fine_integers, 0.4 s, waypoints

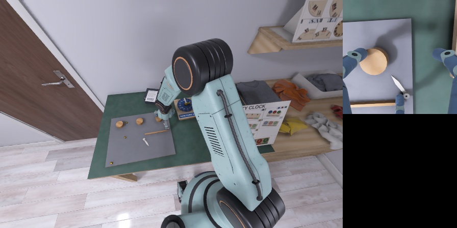R 474 188 38, 20 0 -98, -49 -87 -10, 120, tips 0 -68 146, 59 34 146, -59 34 146. Base. Head -7 56. Camera 40 201 733, 56 -7 -83, -13 -99 0
47411,18847,3778,-29717,7967,-3023,11996,0,-6831,14640,5873,3419,14616,-5858,3389,14639,0,0,0,-1281,9729

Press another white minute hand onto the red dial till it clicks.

46167,18579,5696,-30144,6920,-2774,9084,0,-5631,14640,4431,2515,14621,-4421,2601,14643,8,1,1,-1283,9727
